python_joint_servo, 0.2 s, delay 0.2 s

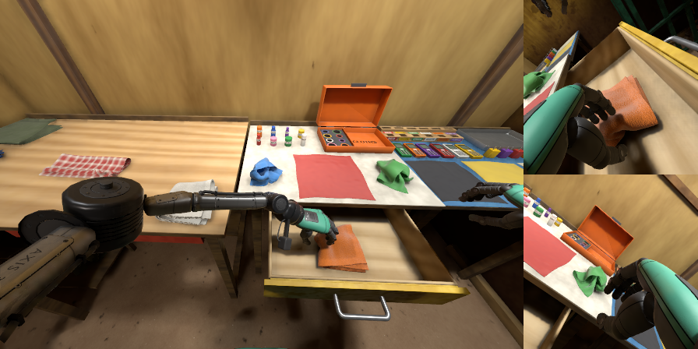R joints -19 34 53 118 78 -53 -29, 428 -509 922, 52 3 -85, 85 6 52, 30, tips 15 25 124, 21 69 126, 4 69 125, -12 70 122, -28 72 110. L joints 83 11 -105 78 115 -26 -49, 437 -177 741, -1 -23 -97, 4 97 -23, 47, tips 15 -16 125, 21 -78 125, 4 -78 126, -12 -79 121, -27 -80 109. Torso joints 206. Base. Head 0 32. Camera 164 0 1262, 75 0 -66, 0 -100 0
right.servo_j([-0.334, 0.592, 0.931, 2.055, 1.366, -0.925, -0.503])
right.gripper.move(0.030)
right.move_thumb(0.015, 0.025, 0.124)
right.move_index(0.021, 0.069, 0.126)
right.move_middle(0.004, 0.069, 0.125)
right.move_ring(-0.012, 0.070, 0.122)
right.move_little(-0.028, 0.072, 0.110)
left.servo_j([1.447, 0.194, -1.833, 1.367, 2.004, -0.447, -0.853])
left.gripper.move(0.047)
left.move_thumb(0.015, -0.016, 0.125)
left.move_index(0.021, -0.078, 0.125)
left.move_middle(0.004, -0.078, 0.126)
left.move_ring(-0.012, -0.079, 0.121)
left.move_little(-0.027, -0.080, 0.109)
torso.move(0.206)
base.move(0.000, 0.000, 0.000)
head.move(0.001, 0.551)

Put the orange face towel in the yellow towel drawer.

right.servo_j([-0.334, 0.592, 0.934, 2.057, 1.367, -0.927, -0.500])
right.gripper.move(0.029)
right.move_thumb(0.015, 0.024, 0.125)
right.move_middle(0.004, 0.070, 0.125)
left.servo_j([1.509, 0.246, -1.821, 1.455, 1.987, -0.465, -0.784])
left.gripper.move(0.055)
left.move_thumb(0.015, -0.012, 0.125)
left.move_index(0.021, -0.081, 0.125)
left.move_middle(0.004, -0.081, 0.126)
left.move_ring(-0.012, -0.083, 0.122)
left.move_little(-0.027, -0.084, 0.109)
torso.move(0.205)
head.move(0.000, 0.553)
